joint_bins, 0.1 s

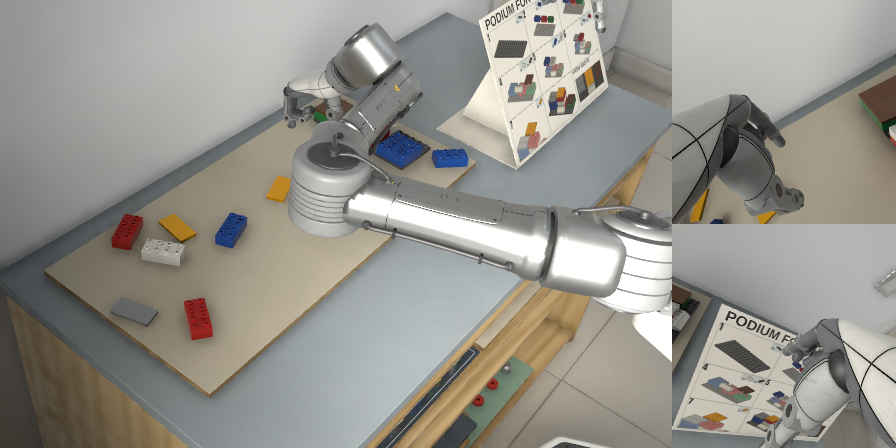R joints 83 60 -40 101 -109 100 -128, 610 -177 299, 0 0 -100, 100 0 0, 104, tips 9 -10 133, 25 112 135, 7 113 135, -11 113 131. L joints 74 62 -72 104 52 -82 89, 736 290 102, 1 0 -100, -89 -45 0, 38, tips 13 -14 134, 16 -88 135, 7 -47 80, -11 -44 71. Torso joints 576. Base. Camera -295 985 979, 60 -45 -66, -54 -84 9

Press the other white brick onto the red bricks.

128 128 128 128 128 128 128 255 128 128 128 128 128 128 128 128 128 128 128 128 122 139 131 132 127 130 130 114 128 128 128 128 128 128 128 128 128 128 128 128 128 128 128 128
